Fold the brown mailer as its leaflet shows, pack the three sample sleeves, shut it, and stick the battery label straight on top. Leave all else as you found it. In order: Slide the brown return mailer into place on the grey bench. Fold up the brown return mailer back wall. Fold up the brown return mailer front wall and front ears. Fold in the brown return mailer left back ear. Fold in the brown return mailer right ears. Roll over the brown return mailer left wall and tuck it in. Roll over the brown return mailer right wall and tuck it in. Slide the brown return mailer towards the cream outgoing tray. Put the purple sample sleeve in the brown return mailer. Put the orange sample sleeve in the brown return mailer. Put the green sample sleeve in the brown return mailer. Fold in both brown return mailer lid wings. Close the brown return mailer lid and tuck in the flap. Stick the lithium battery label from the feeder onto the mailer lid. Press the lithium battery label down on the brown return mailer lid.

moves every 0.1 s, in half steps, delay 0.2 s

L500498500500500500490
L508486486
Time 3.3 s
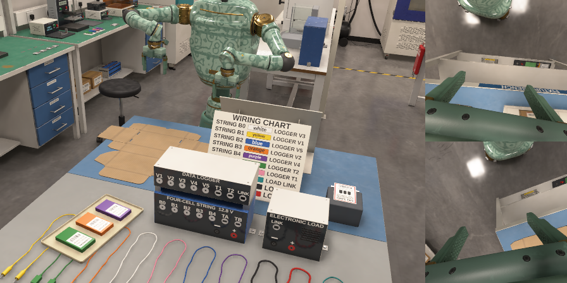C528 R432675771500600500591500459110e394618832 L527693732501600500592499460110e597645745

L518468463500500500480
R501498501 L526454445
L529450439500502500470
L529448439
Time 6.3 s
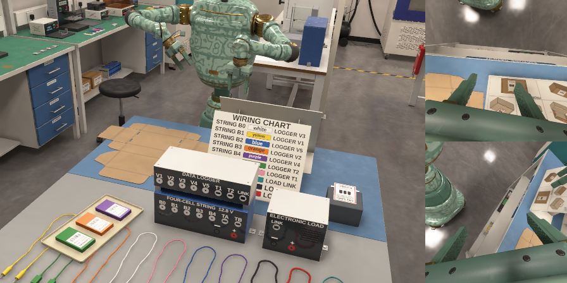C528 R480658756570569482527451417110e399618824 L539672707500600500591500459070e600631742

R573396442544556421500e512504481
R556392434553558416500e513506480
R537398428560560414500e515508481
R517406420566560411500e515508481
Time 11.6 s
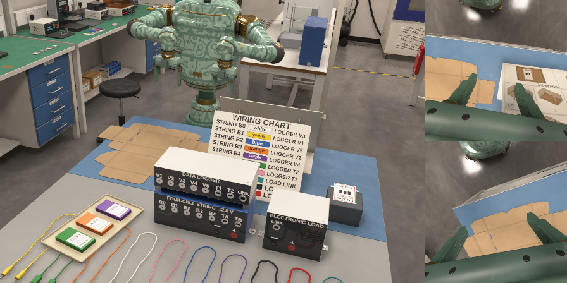C528 R450672720500600500593500463110e405621776 L518672693500600500593500464070e577632732

B526477508
B526478508
B526478507
B525479507
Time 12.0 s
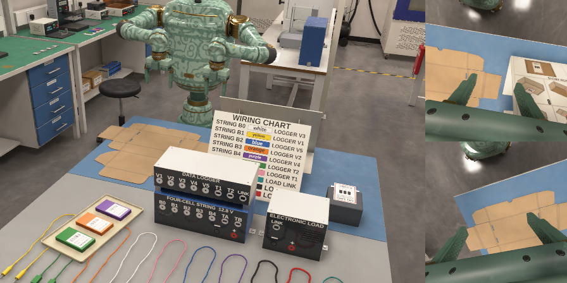C528 R442672713500600500594500465110e394621766 L510672688500600500594500466070e567632727

B525479508
B524480507
B522481507
B521482506
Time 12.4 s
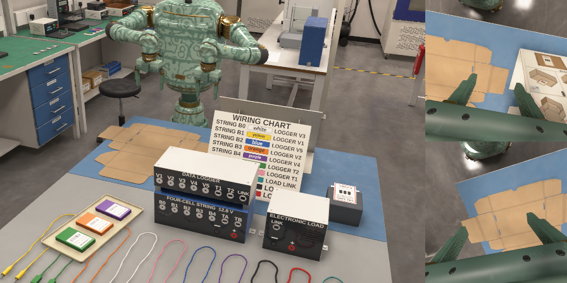C528 R432672705500600500595500467110e383621757 L501672681500600500595500468070e557632721

B520483506
B518485505
B516486505
B514487504
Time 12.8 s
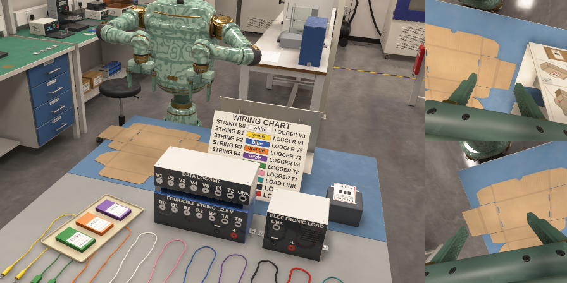C528 R424672698500600500595500469110e375621750 L493672675500600500595500469070e549632717

B513489504
B511491503
B508493503
B505495502
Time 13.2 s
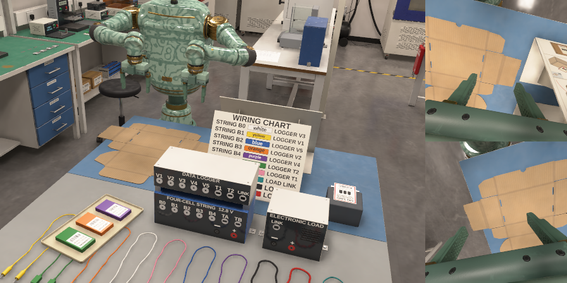C528 R419672693500600500596500470110e369621745 L488672672500600500596500471070e544632714

B503498501
hold
hold
hold
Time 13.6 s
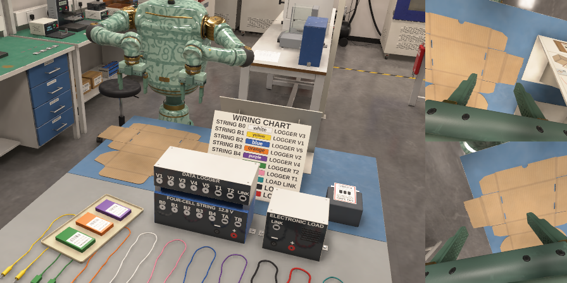C528 R418672692500600500596500471110e368621744 L487672670500600500596500471070e543632713

hold
R499502501 L499502501e501494499
R500514500e497488497 L500512500e510478495
R501526501e494484495 L500524500e514474494
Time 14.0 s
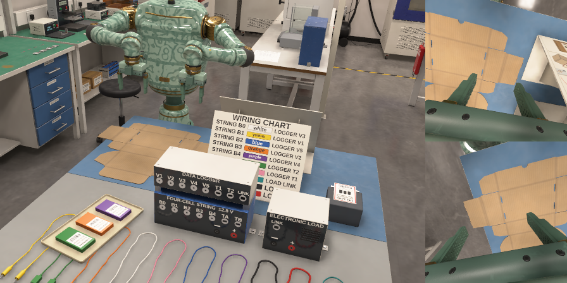C528 R418672692500600500596500471110e368621744 L487672671500600500596500471070e543631713

R499528501e494488495 L501528501e512482492
R499518501e496488496 L501518501e510484495
Re499486499 Le504484498
R502496504
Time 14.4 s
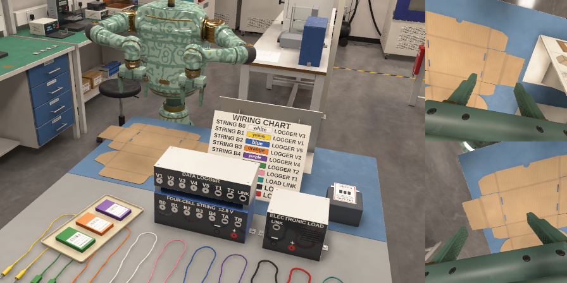C528 R418678691500600500596500471110e367618743 L487678670500600500596500471070e546627712

hold
hold
hold
R517532497493500502484 L500534503493500502493
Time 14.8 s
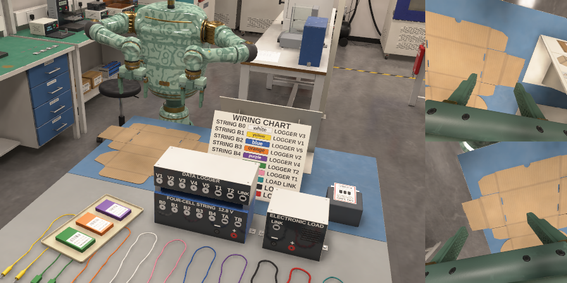C528 R418677692500600500596500471110e367617743 L487678671500600500596500471070e546626712

R532564495486500503469 L499568507485500505486
R542580493485500505500 L499584507482500505500
R542580493482500505484 L497582506480500506493
R541580494482500505500 L497584506482500508500
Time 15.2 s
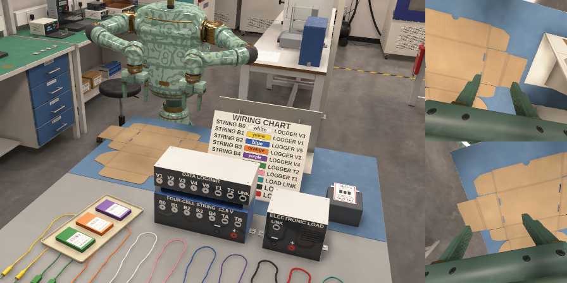C528 R422686691498600494596500471079e370623741 L487687671498600493596500471056e549632715

R541580494482498505486 L499582507482500508494
R542578493483498503500 L499580507482500505500
R539578493483500503492 L499578507485500505500
R531572496485500502500 L499570504487500505500
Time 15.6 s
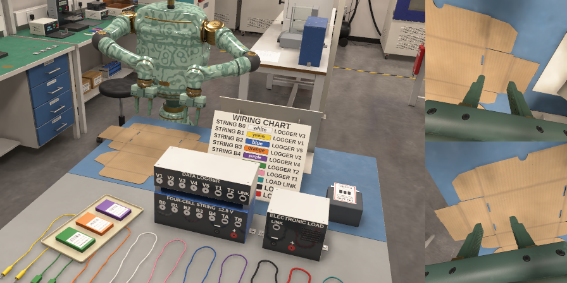C528 R431704689494598482596501471049e378634740 L487705672494598480596500471043e552642719

R524566498487500502500 L500560503490500505500
R513556498 L500548503
R506544500 L500538503497500500497
R501532501 L500528500
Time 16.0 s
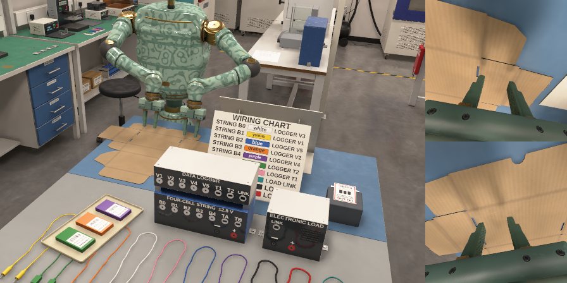C528 R436719688491596473596501471041e385643741 L486719673492596473596500471043e552648721

R501524501 L499520501
R500516500
hold
L500512503
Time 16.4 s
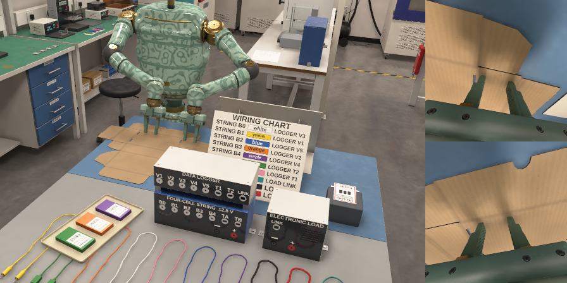C528 R437723688491596472596501471041e387645742 L486723673492595471596500471040e551650722

hold
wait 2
R496512507 L496510507
R492510514 L491508516
R488508522 L488508524
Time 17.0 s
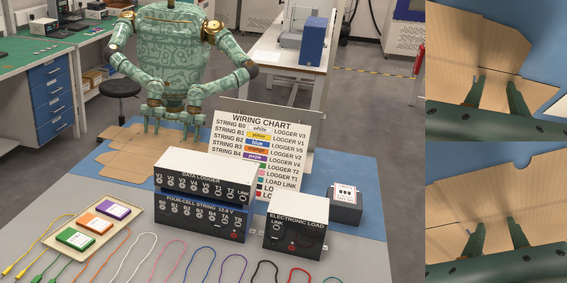C528 R437723688491596472596501471041e386645742 L486723673492595471596499471040e551650722

R484508526 L486508530
R483508528 L484508532
R483508528 L484508532
R485508527501500499500 L486508530
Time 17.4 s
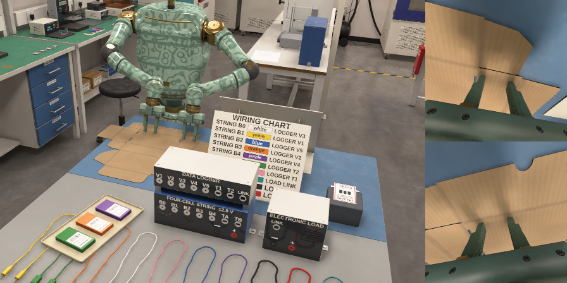C528 R435723692491596472596501471040e381645742 L484723677492595471596499471040e551651722

R485508527 L484508529
R484508529e477496504 L484508529
R484508529e477494504 L484508529
R483508528 L486508530
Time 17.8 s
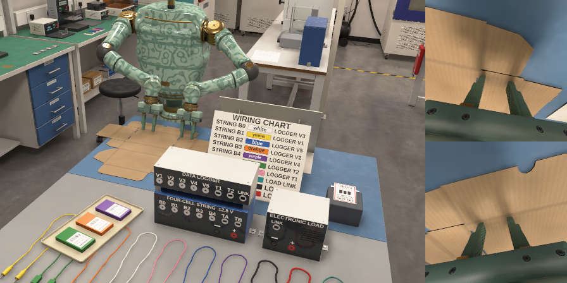C528 R432723697492596472596500472040e376644743 L482723682492595471596499471040e551652722

R485508527 L484508532
R487508529 L484508532
R487508529 L484508532
R485508527 L484508532
